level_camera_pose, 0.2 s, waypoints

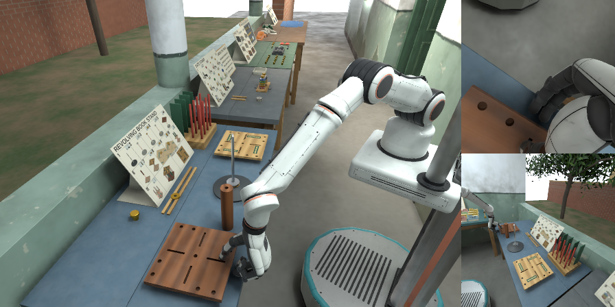R -8 775 556, -67 73 10, 70 67 -23, 43, tips 21 34 176, 34 99 178, 9 98 177, -14 57 94, -31 56 85. Base. Camera 816, -1 55 84, 100 1 0
R498694389433573510570567477043t500500500i500500500m500500500r500500500l500500500 B500500500

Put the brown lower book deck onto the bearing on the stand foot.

R498694389433573511569568476044t500499500i500499500m500502500
